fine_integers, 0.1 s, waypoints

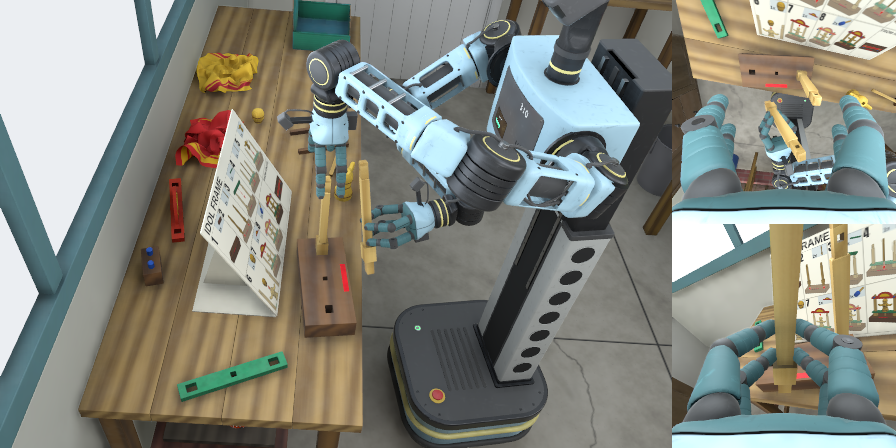R 421 109 189, 98 11 -16, 5 -94 -33, 12, tips 18 -13 129, 19 16 130, -19 15 131, -19 -13 131. L 520 85 346, 0 0 -100, 0 -100 0, 112, tips 19 66 131, 19 -66 131, -19 -66 131, -19 66 131. Base. Camera 685 958 1098, -15 -68 -71, -99 15 7
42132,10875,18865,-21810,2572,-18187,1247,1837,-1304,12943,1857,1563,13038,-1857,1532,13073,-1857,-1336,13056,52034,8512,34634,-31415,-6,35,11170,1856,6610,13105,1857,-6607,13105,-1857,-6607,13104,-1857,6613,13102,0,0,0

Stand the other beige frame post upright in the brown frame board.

42152,10827,18863,-21781,2495,-18165,0,1839,1303,11440,1857,-2712,9821,-1857,-2863,9672,-1857,2898,9725,52077,8441,34628,-31406,-4,18,11170,1856,6610,13105,1857,-6607,13105,-1857,-6607,13105,-1857,6613,13102,4757,6692,-942
